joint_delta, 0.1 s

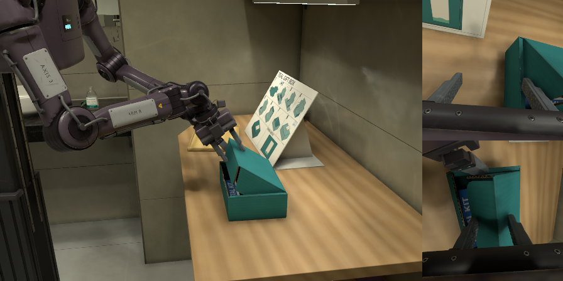R joints 18 6 -49 86 15 -72 -57, 541 16 135, 51 3 -86, 86 4 51, 49. L joints 11 35 -45 91 -5 -39 69, 548 152 77, 66 -14 -74, 5 -97 23, 100. Torso joints 933. Base. Camera 465 -1031 556, 1 94 -34, 100 -2 -3

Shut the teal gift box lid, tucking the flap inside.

R495497499473498528505508 L506493492488502488491499 B500500500
